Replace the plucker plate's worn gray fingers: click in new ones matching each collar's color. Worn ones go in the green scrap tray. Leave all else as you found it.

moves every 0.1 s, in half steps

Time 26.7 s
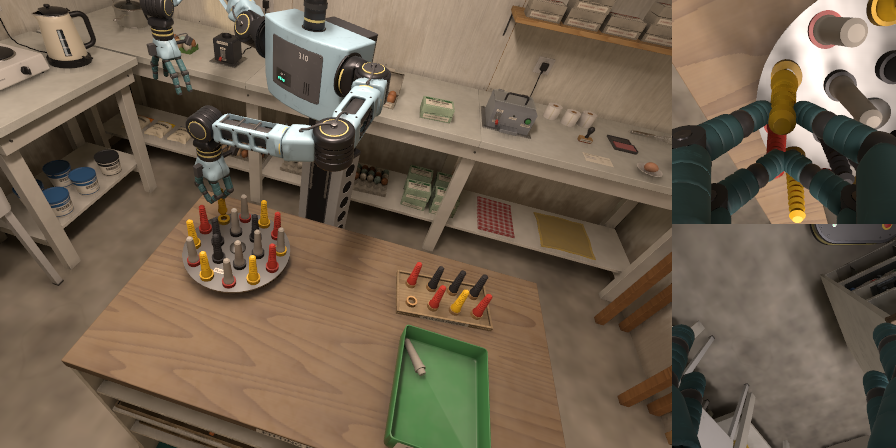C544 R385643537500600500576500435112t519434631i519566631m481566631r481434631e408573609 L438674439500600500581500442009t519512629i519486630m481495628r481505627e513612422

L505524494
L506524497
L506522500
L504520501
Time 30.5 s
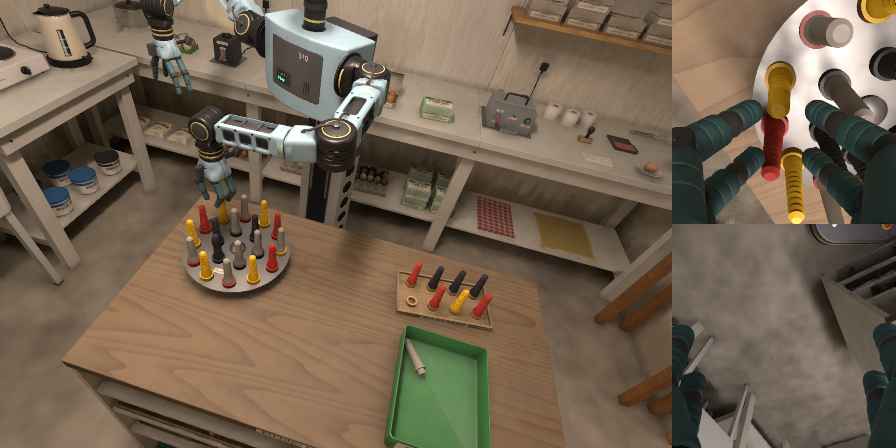C544 R385643537500600500576500435112t519434631i519566631m481566631r481434631e408573609 L440674439500600500578500438026t519521631i519479631m481478631r481521631e515611422

L526474513500542500500
L524486512500544500500
L523492513500546500500
L522496512500546500500
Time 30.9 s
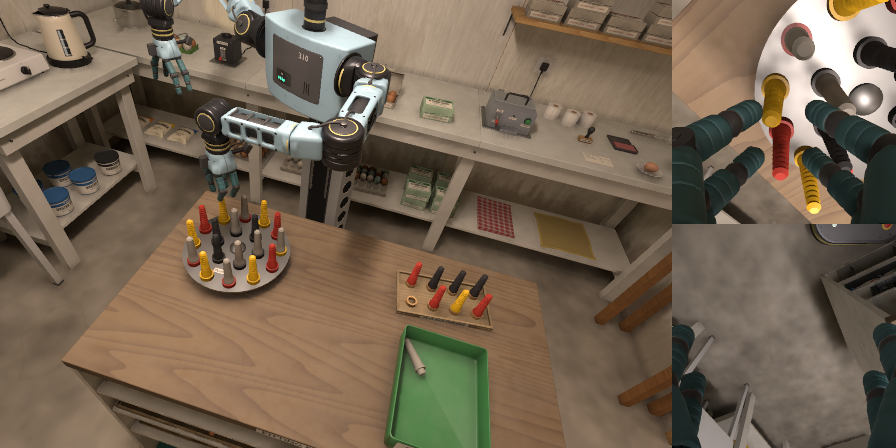C544 R385643537500600500576500435112t519434631i519566631m481566631r481434631e407573609 L444669441500600500559500419026t519521631i519478631m481478631r481521631e518610421

L522498512500546500500
L523500513500546500500
L525500515500544500500
L525502515500542500500e515490495
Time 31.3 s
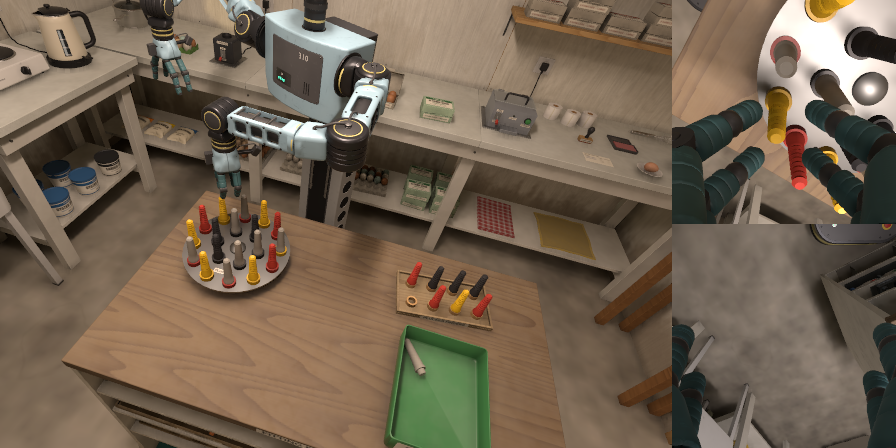C544 R385643537500600500576500435112t519434631i519566631m481566631r481434631e407573609 L447669443500600500536500407026t519521631i519478631m481478631r481521631e520610420

L526504513501538499500e511494497
L524504512501530499500
L522504509500522500500
L514502505500514500500
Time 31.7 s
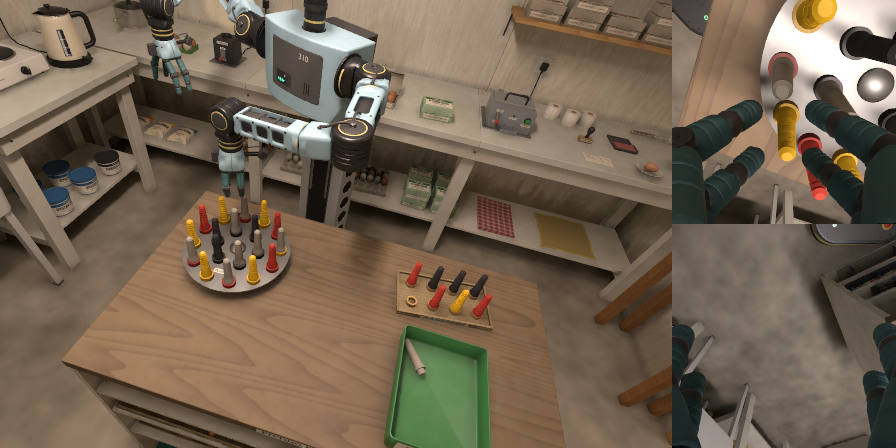C544 R385643537500600500576500435112t519434631i519566631m481566631r481434631e408574609 L451670445500600500517500402026t519521631i519478631m481478631r481521631e523609419

hold
hold
hold
hold
L501518501
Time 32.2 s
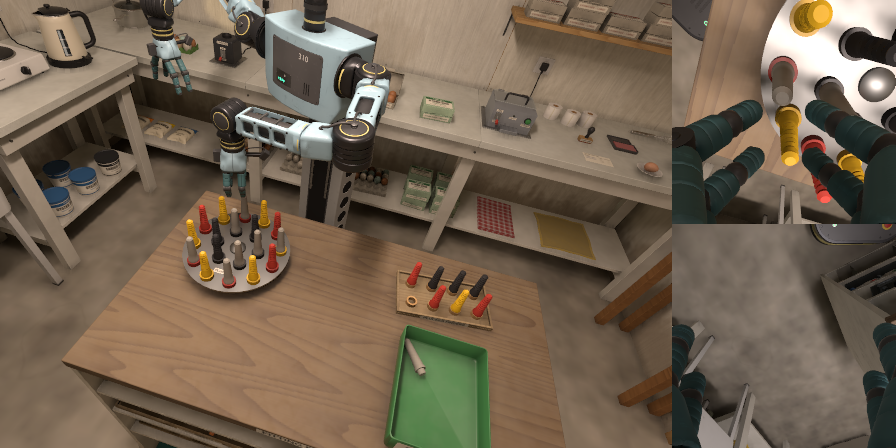C544 R385643537500600500576500435112t519434631i519566631m481566631r481434631e408574609 L452670445500600500514500401026t519521631i519478631m481478631r481521631e523609419

L503534503
L503548503
L504550501t500494500i500505500m500506500r500495500
L503540500t500496499i500504499m500504499r500497499
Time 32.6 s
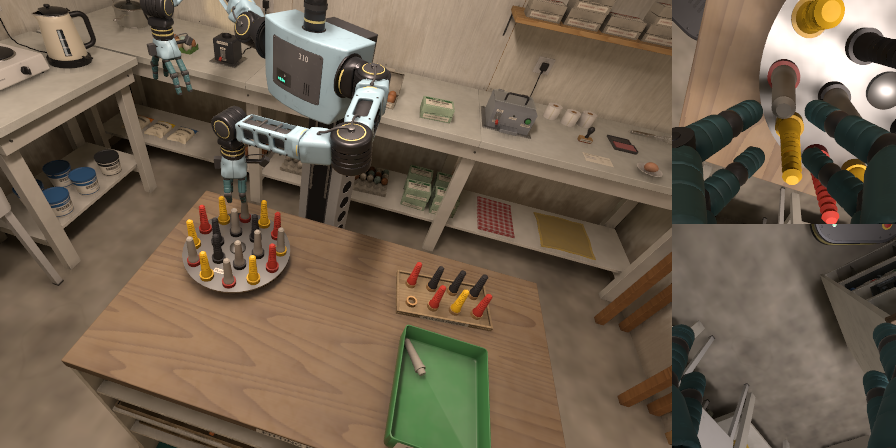C544 R385643537500600500576500435112t519434631i519566631m481566631r481434631e408574609 L452676446500600500514500401024t519520631i519479631m481479631r481520631e523612419

L503528500t500489496i500517494m500517494r500484494
Lt500496500i500504500m500504500r500497500
Lt500503502i500496502m500501502r500499502
Lm500499503r500502503
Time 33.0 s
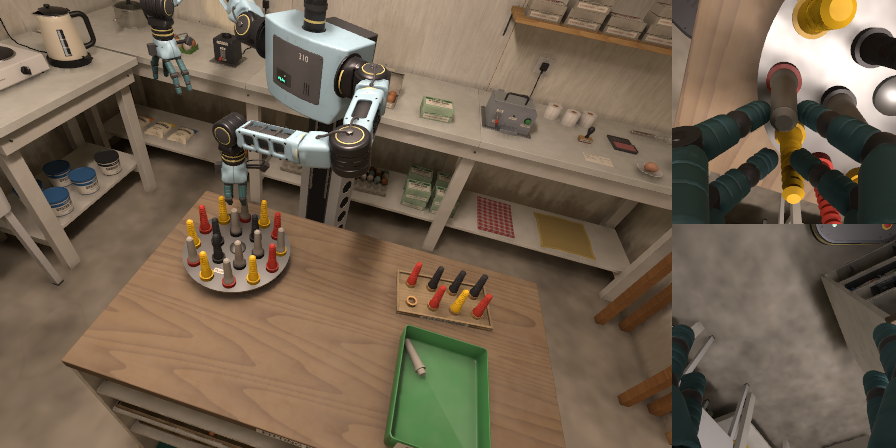C544 R385643538500600500576500435112t519434631i519566631m481566631r481434631e408574609 L452680446500600500514500401016t519516631i519484630m481487630r481513629e523613420

Lm500502501r500499501
Lt500498499i500501499r500498500
Lt500487495i500519493m500516492r500484493
Lt500495500i500505500m500501500r500498501
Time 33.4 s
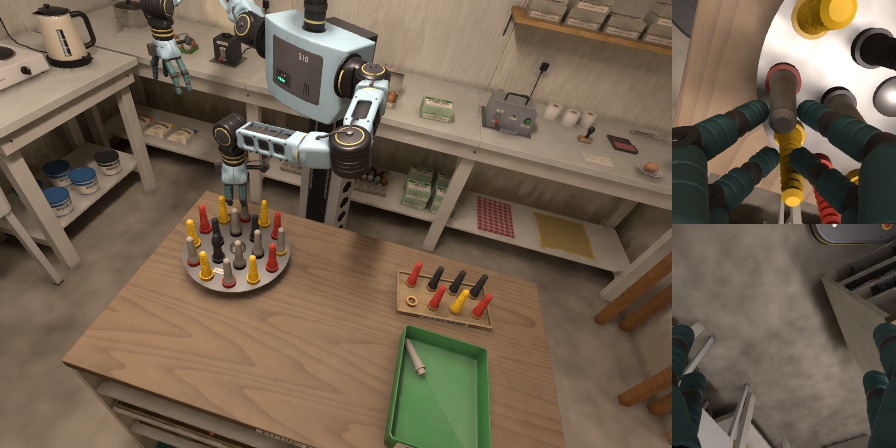C544 R385643537500600500576500435112t519434631i519566631m481566631r481434631e408574609 L452680446500600500514500401013t519514630i519484630m481492630r481509629e523614420

Lt500499500i500502500m500502500r500499500
L503494500t500486493i500522489m500519490r500482490
L503488500t500473484i500539473m500535473r500465473
L503474500t500470480i500543466m500537466r500462467
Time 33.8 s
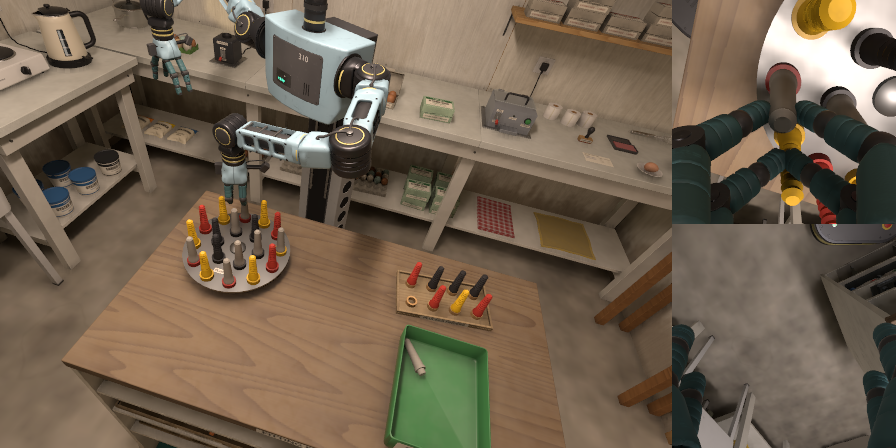C544 R385643537500600500576500435112t519434631i519566631m481566631r481434631e408574609 L452680445500600500514500401011t519513630i519485630m481496628r481506629e523613420

L503454500t500471481i500543466m500537467
L511430497i500543466m500537467r500462467
L522406485t500471481i500545463m500538465r500462465
L543392469500498500500m500538464r500461465
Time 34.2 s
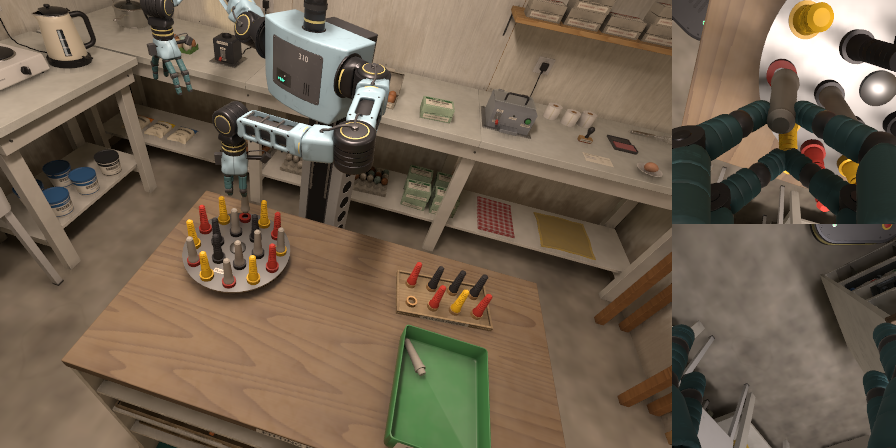C544 R385643538500600500576500435112t519434631i519566631m481566631r481434631e408574609 L452672445500600500514500401010t519512629i519486630m481496628r481506628e525609419

L563392452499496501500
L583412438494490503500
L599440423492482506500
L609466415489474509500e633482512
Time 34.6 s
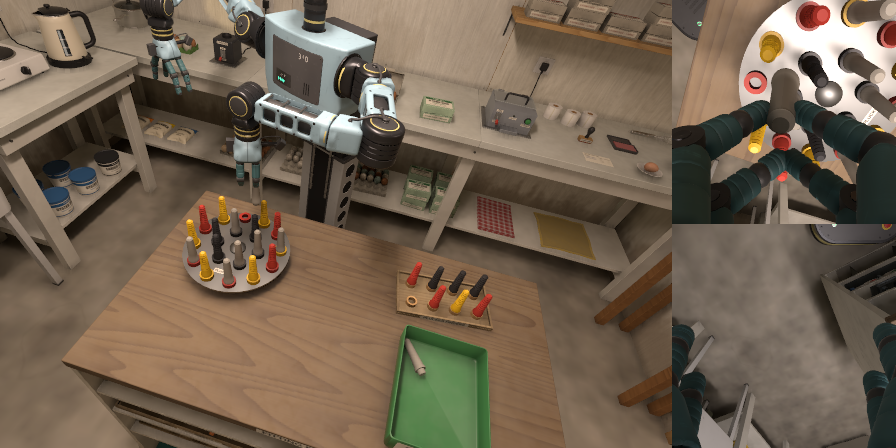C544 R385643537500600500576500435112t519434631i519566631m481566631r481434631e408574609 L464654435497600497519498402009t519512629i519486630m481496628r481505628e540603417

L616480411488468510500
L617490410485464510500
L616494411483460512500
L614502412482458513500
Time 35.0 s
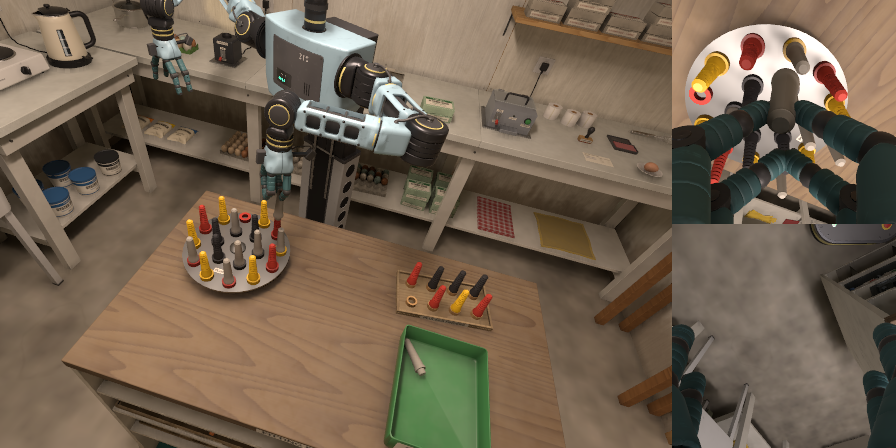C544 R385643537500600500576500435112t519434631i519566631m481566631r481434631e407574609 L482652420492599489538493408009t519512629i519486630m481496628r481505628e563602422

L613510414481456515500
L610516417479456513500
L608520420479456513500
L605520423479456513500
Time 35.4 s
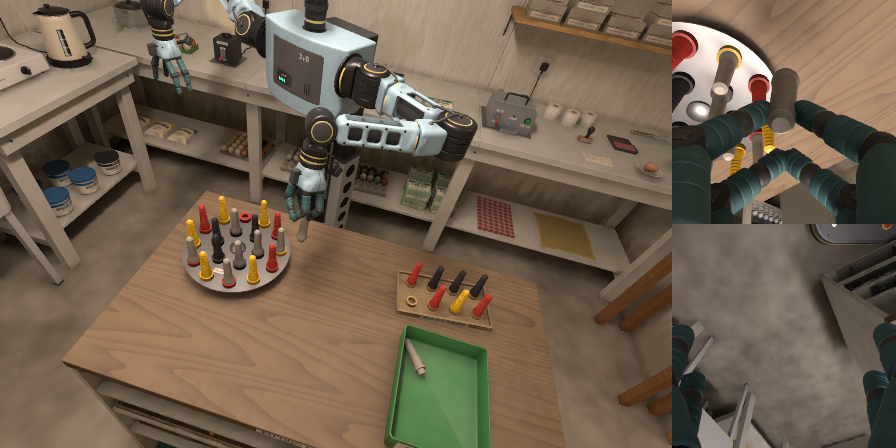C544 R385643537500600500576500435112t519434631i519566631m481566631r481434631e407574609 L500654405487596476560488421009t519512629i519486630m481496628r481505628e582604434

L603522424481456515500
L602522426481456515500
L604522427479456513500
L604524427478458515500e543500562
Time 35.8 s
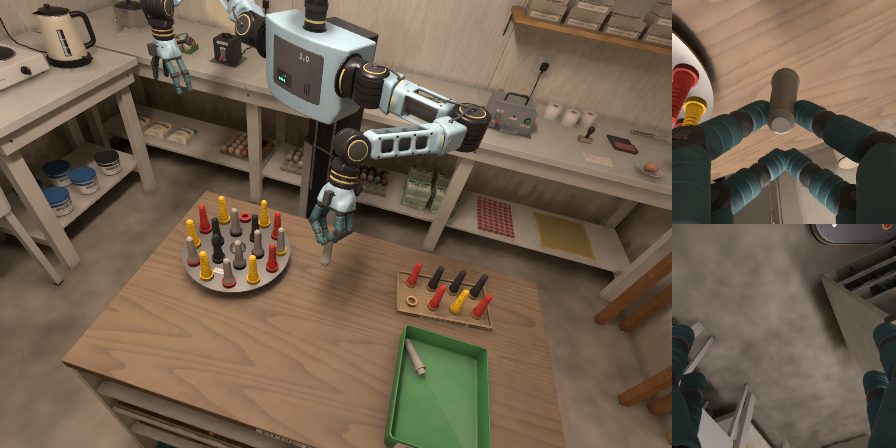C544 R385643537500600500576500435112t519434631i519566631m481566631r481434631e407574609 L516658392487592463579487440009t519512629i519486630m481496628r481505628e593604445

L604524427478458515500e537502557
L606526424479456516500e531504548
L608528423481456515500e524502539
L610530423481456515500e518500530
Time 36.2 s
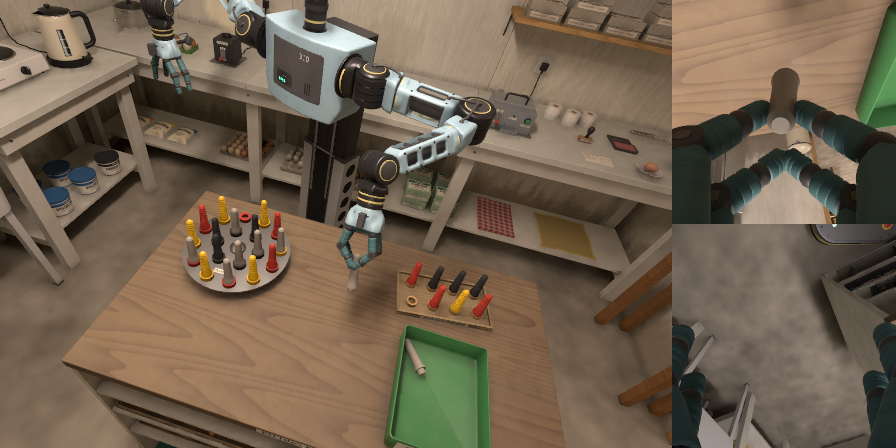C544 R385642537500600500576500435112t519434631i519566631m481566631r481434631e407574609 L531661381489586451591488459009t519512629i519486630m481496628r481505628e598604454

L612532421481458515500e512502522
L613532420481460515500e508502512
L613534420482462513500t499471482i501545462m500538465e503504503
Re499502501 L613534420483464512500e497508494
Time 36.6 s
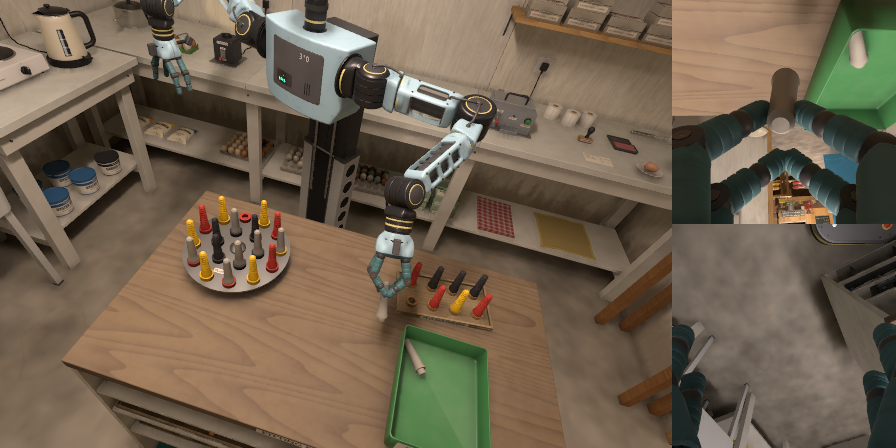C544 R385643537500600500576500435112t519434631i519566631m481566631r481434631e407574609 L549667367495580441598494483009t519512629i519486630m481496628r481505628e600604457

L612538418485468510500
L610544420488474508500
L606552421492484506500
L599560426494490503500
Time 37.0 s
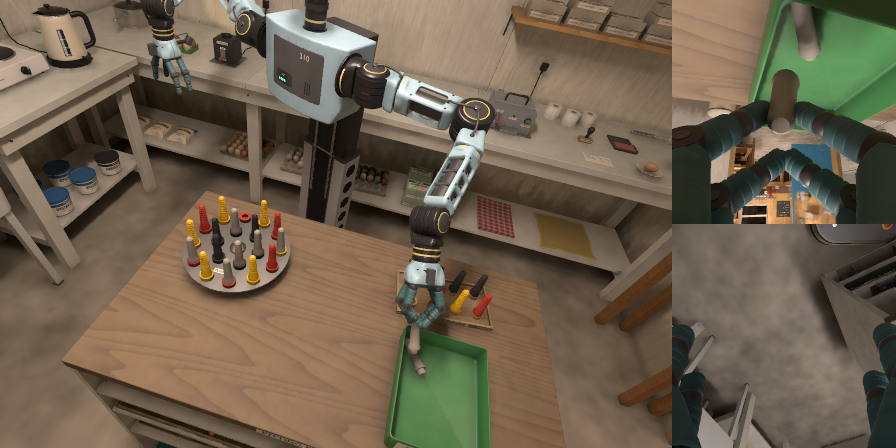C544 R385643537500600500576500435112t519434631i519566631m481566631r481434631e407574609 L570675351501575434600500501009t518512629i519486630m481496628r481505628e598605453

L588566432
L569566447t500485493i500527486m500522486r500477486
L543560466t501500500i500499500m500501500r500501500
L521544484t500502500i500498500m500498500r500502500
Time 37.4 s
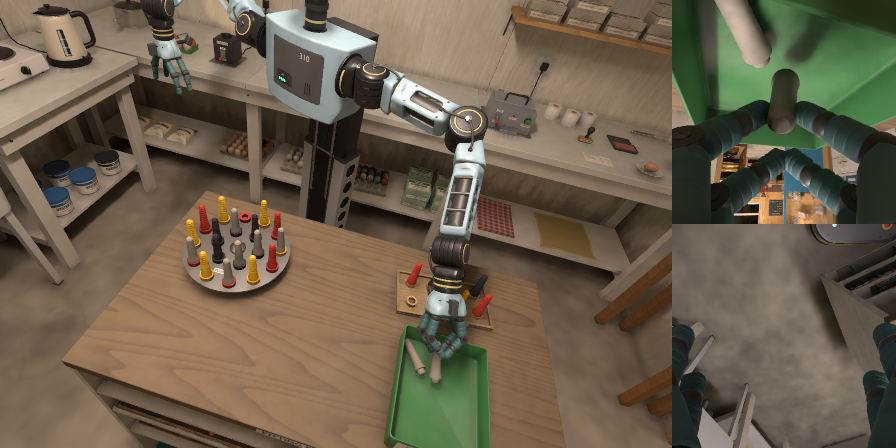C544 R385642537500600500576500435112t519434631i519566631m481566631r481434631e407574609 L582685342501575433600501503011t519512629i519485630m481496629r481506629e592607444

Lt500504500i500496500m500496500r500504500
L503508500t499507500i500494499m500488500r500509500
Lt500509501i500493500m500487501r500510501
Lt500504501i500498500m500489501r500509501
